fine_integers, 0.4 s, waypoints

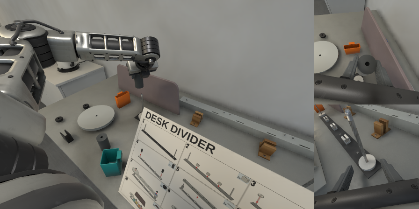R 477 -238 803, 41 71 -58, 87 -50 0, 68. L 515 451 981, 34 62 -71, 87 -49 -1, 39. Base. Head 36 38. Camera 110 50 1251, 64 46 -62, 59 -81 0
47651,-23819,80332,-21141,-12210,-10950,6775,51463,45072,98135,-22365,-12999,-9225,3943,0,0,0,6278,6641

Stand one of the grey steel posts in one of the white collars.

47637,-23814,80362,-21152,-12229,-10929,6775,51573,44412,98136,-22372,-13019,-9223,3245,1,0,0,6266,6641
